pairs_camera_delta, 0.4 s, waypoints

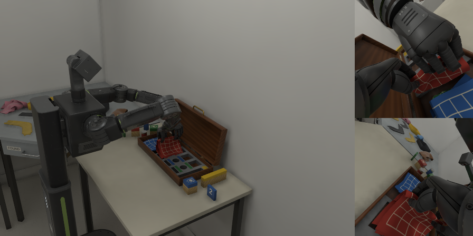R -91 134 1941, -2 91 42, -54 -36 76, 2, tips 13 36 102, 17 51 105, 4 50 104, -11 47 103, -24 49 92. L -16 115 1985, -1 90 43, -55 -36 75, 0, tips 14 -36 103, 17 -49 105, 3 -49 105, -11 -45 102, -23 -46 92. Base. Camera 1048, 2 -91 -42

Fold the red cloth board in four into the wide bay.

R: position x=-16 y=+3 z=+29 rotation rx=-0.9 ry=+0.4 rz=-0.9 grip=-2 thumb thumb_x=+1 thumb_y=+9 thumb_z=-4 index index_x=+0 index_y=-8 index_z=-3 middle middle_x=+0 middle_y=-3 middle_z=-1 ring ring_x=+0 ring_y=-1 ring_z=+0 little little_x=+0 little_y=+0 little_z=+0 | L: position x=-16 y=+3 z=+29 rotation rx=-1.1 ry=+0.5 rz=-0.5 grip=-1 thumb thumb_x=+1 thumb_y=-12 thumb_z=-5 index index_x=+0 index_y=+9 index_z=-3 middle middle_x=+0 middle_y=+3 middle_z=-1 ring ring_x=+0 ring_y=+1 ring_z=+0 little little_x=+0 little_y=+0 little_z=+0 | base forward=+0 left=+0 turn_left=+0.0
